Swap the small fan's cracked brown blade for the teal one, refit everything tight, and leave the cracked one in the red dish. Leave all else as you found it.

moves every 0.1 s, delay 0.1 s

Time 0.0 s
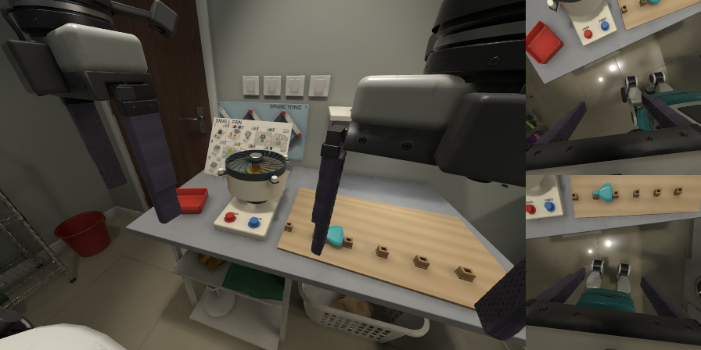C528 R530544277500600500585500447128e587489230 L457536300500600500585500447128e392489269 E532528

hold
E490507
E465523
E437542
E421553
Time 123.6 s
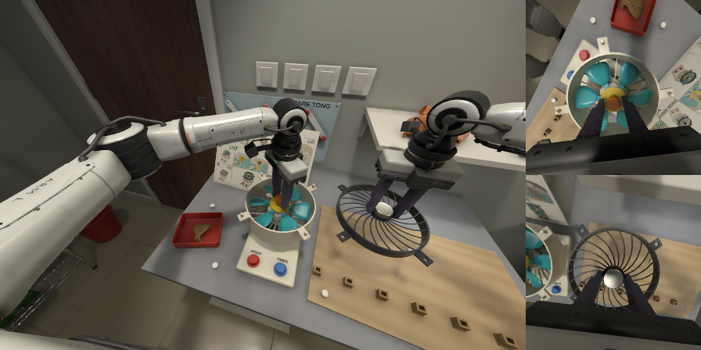C542 R577598320500600500596500471050e620524258 L512607337500600500448500585040e441544313 E510542

L500500500500447500500
L500500500500448500500
L499500500500448500500
L500500500500447500500
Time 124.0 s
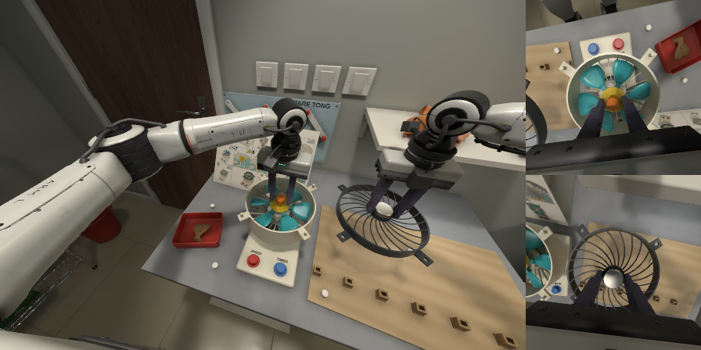C542 R578598320500600500596500471050e620524258 L512607337500600500402500521040e441545313 E510542

L500500500500447500500e501507499
L500500499500447500500
L500500499500447500500
L500500500500447500500
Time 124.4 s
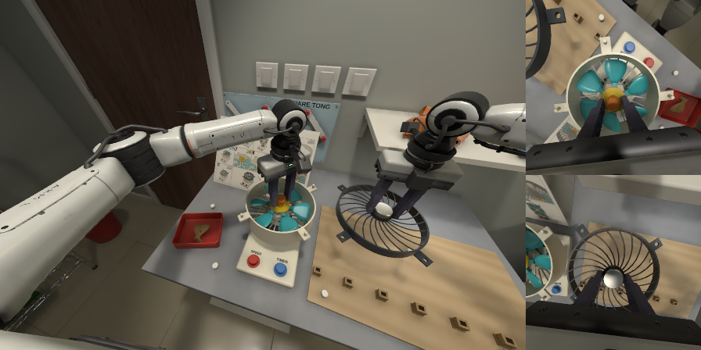C542 R578598320500600500596500471050e620524258 L512607337500600500417500444040e441548313 E510542

L500500500500448500500
L500500500500451500500
L500500500499470500500
L500500500499490500500
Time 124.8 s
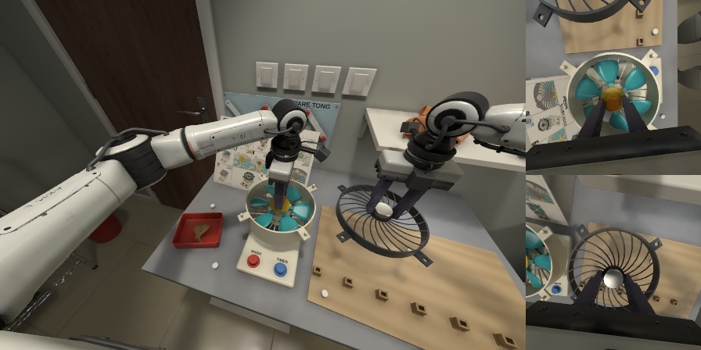C542 R578598320500600500596500471050e620524258 L512607337500600500476500403040e441549312 E510542

L500500500500498500500
L500500500500500500460
hold
hold
hold
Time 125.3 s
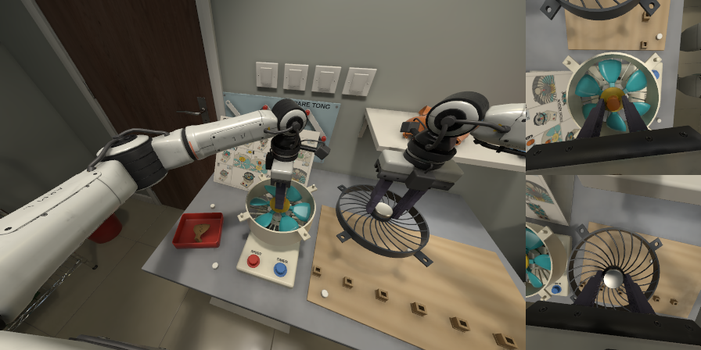C542 R578598320500600500596500471050e620524258 L512607337500600500480500402040e442549312 E510542

hold
hold
hold
hold
L500500500501522500500
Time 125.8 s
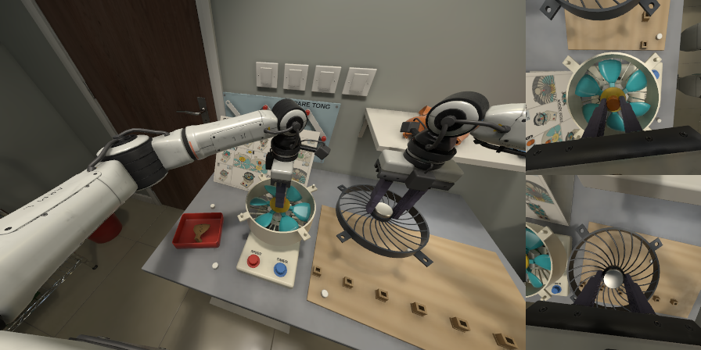C542 R578598320500600500596500471050e620524258 L512607337500600500480500402029e442549312 E510542

L500500500501545500500
L500500500500552500500
L500500500500552500500
L500500500501553500500
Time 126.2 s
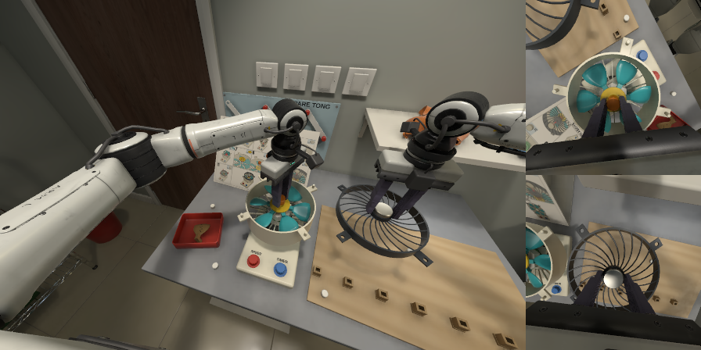C542 R578598320500600500596500471050e620524258 L512607337500600500426500433029e442548313 E510542

L500500500500553500500
L500500500500553500500
L500500500500553500500
L500500500500553500500
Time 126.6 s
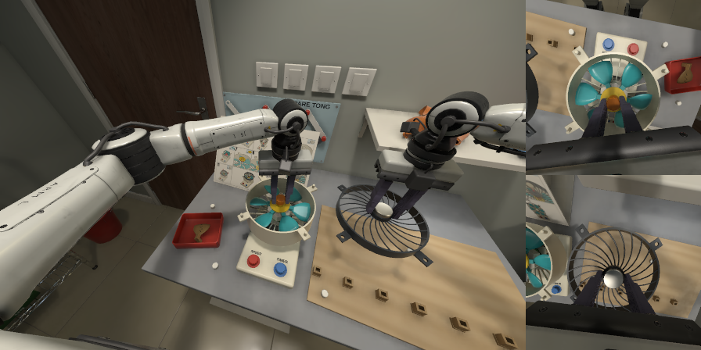C542 R578598320500600500596500471050e620524258 L512607337500600500400500507029e441546313 E510542

L500500500500553500500
L500500500500553500500
L499500500500553500500
L499500500500553500500
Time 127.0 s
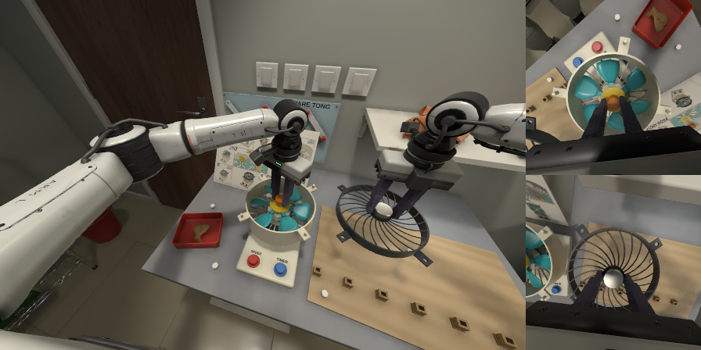C542 R577598320500600500596500471050e620524258 L512607337500600500436500577029e441545313 E510542

L499500500500552500500
L499500500500552500500
L499500500500553500500
L499500500500553500500
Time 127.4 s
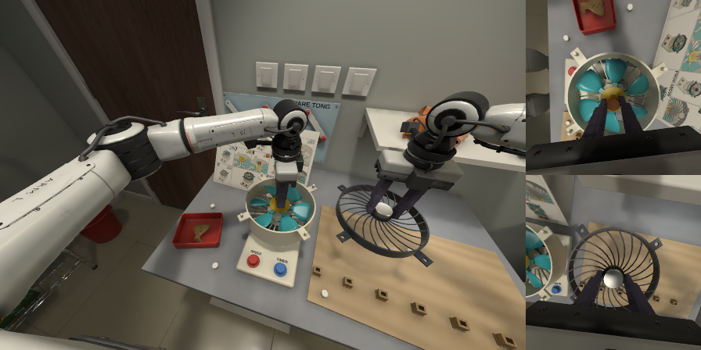C542 R577598320500600500596500471050e619524258 L512607337500600500511500599029e441544313 E510542

L499500500500553500500
L499500500500553500500
L499500500500553500500
L499500500500553500500
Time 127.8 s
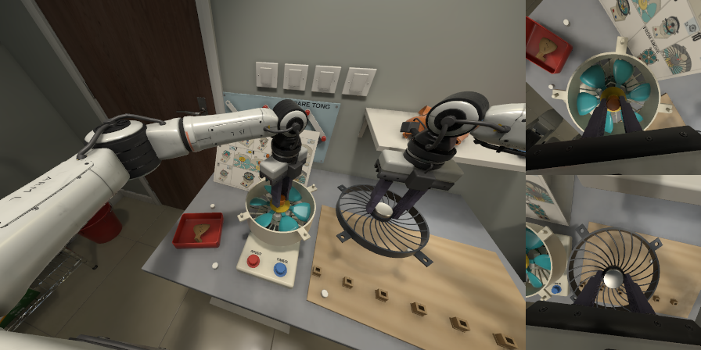C542 R577598320500600500596500471050e619524258 L512607337500600500579500561029e441543313 E510542

L499500500500553500500
L500500500500553500500
L500500500500552500500
L500500500500552500500
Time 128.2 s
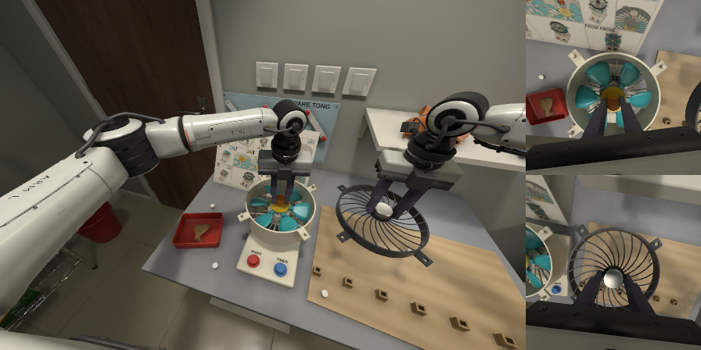C542 R577598320500600500596500471050e620524258 L512607337500600500599500485029e441542313 E510542

L500500500500549500511
L500500500500531500500
L500500500500511500500
hold
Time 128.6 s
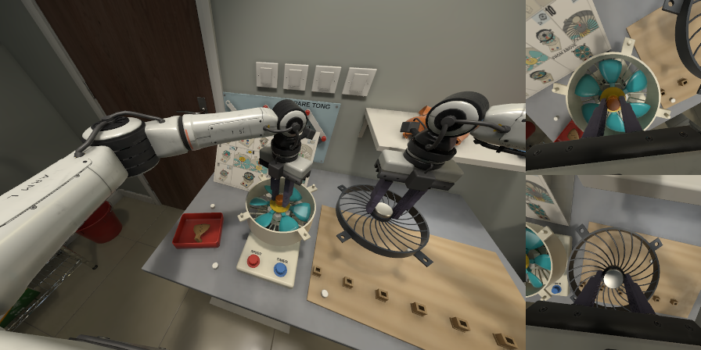C542 R578598320500600500596500471050e620524258 L512607337500600500575500434033e441542313 E510542

hold
hold
L500499500500496500500
L500499500500478500500
L500500500500458500500
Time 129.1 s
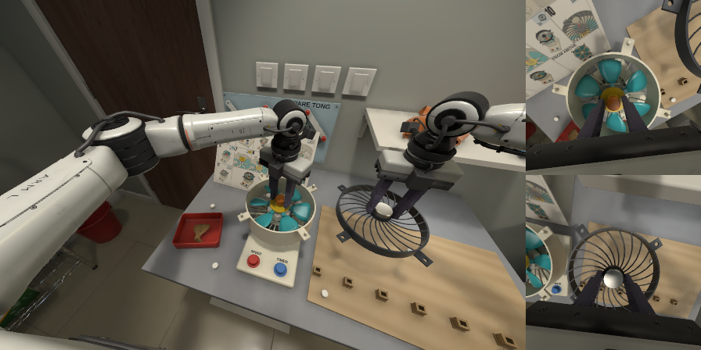C542 R578598320500600500596500471050e620524258 L512607337500600500576500435040e441542313 E510542

L500501500500449500500
L500500500500447500500
L500500500500447500500
L500500500500447500500
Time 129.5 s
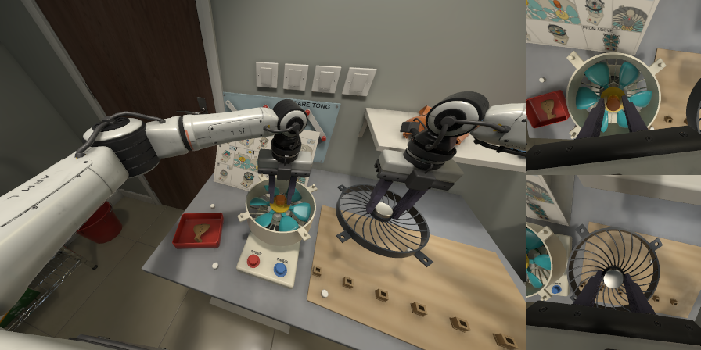C542 R578598320500600500596500471050e620524258 L512607337500600500600500501040e441542313 E510542

L500500500500447500500
L500500500500447500500
L500500500500448500500
L500500500500448500500
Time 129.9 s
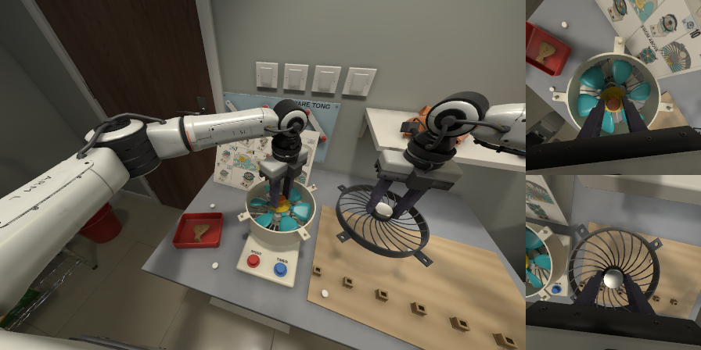C542 R578598320500600500596500471050e620524258 L512607337500600500568500573040e441543313 E510542

L500500500500447499500
L500500500500447499500
L500500500500447500500e501505500
L500500500500447500500
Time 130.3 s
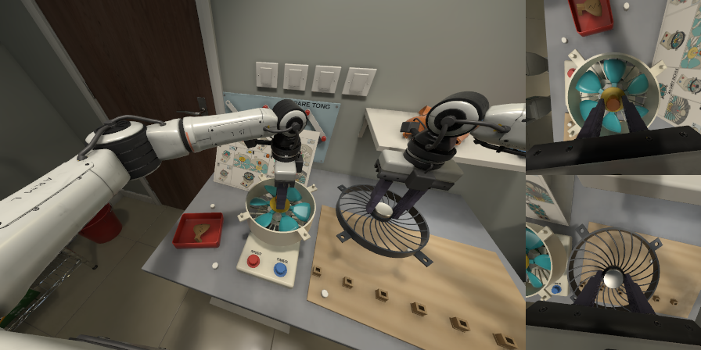C542 R578598320500600500596500471050e620524258 L512607337501600500495500600040e441544313 E510542

L500500500500447500500
R500499500 L499499500500447500500
L500500499500448500500
L500500500500448500500
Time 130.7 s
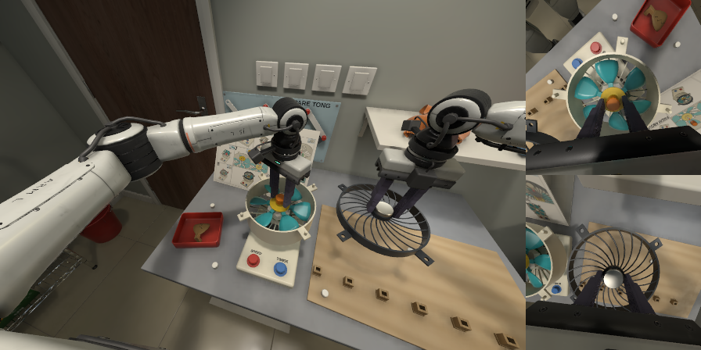C542 R578597320500600500596500471050e620524258 L512606337500600500424500565040e441544313 E510542

L500500500500447500500
L500500500500447500500
L500500500500447500500
L500500500500447500500
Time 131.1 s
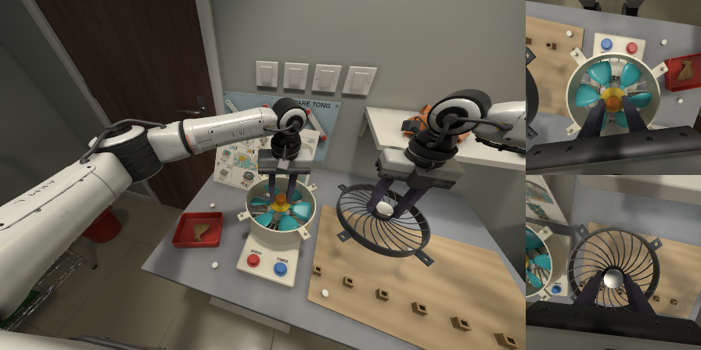C542 R578597320500600500596500471050e620524258 L512606337500600500400500491040e441545313 E510542

L500500500500448500500
L500500500500448500500
L500500500500447500500
L500500499500451500500e502507499
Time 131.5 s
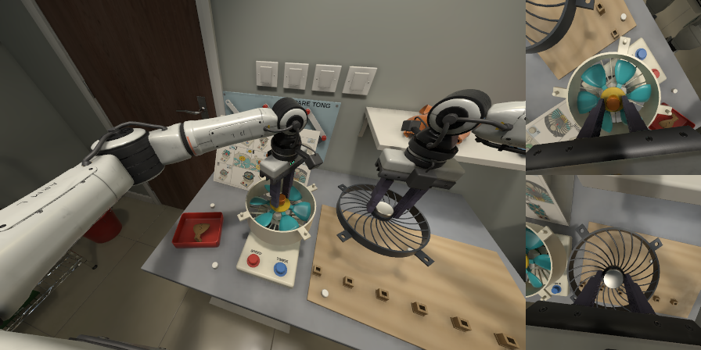C542 R578597320500600500596500471050e620524258 L512606337500600500437501422040e441547313 E510542

L500500499500470500500
L500500500500489500500
hold
L500500500499500500460
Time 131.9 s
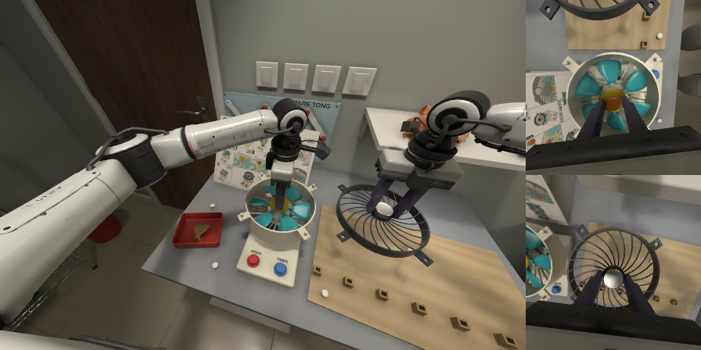C542 R578598320500600500596500471050e620524258 L512607337500600501480501402040e441549312 E510542

hold
L500500500500501500500
hold
hold
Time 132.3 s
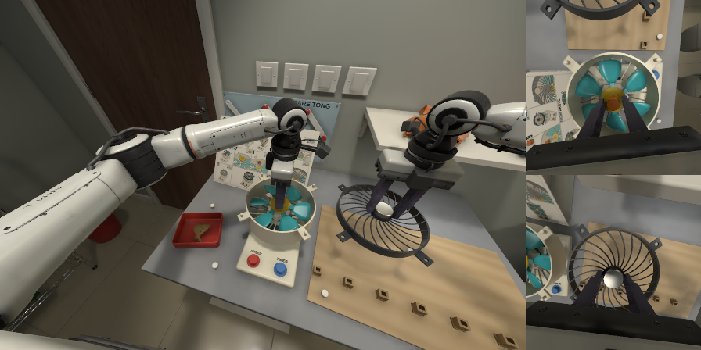C542 R578598320500600500596500471050e620524258 L512607337500600500480500402036e442549312 E510542

hold
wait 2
L500500500500522500500
L500500500500544500500
L500500500500552500500
